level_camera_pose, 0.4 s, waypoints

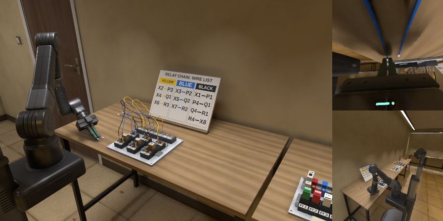R -412 653 1211, 57 62 -54, 69 0 73, 5. Base. Camera 677, -2 39 92, 100 5 0
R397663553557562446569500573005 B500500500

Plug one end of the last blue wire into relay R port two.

R397660553557562446569500573000
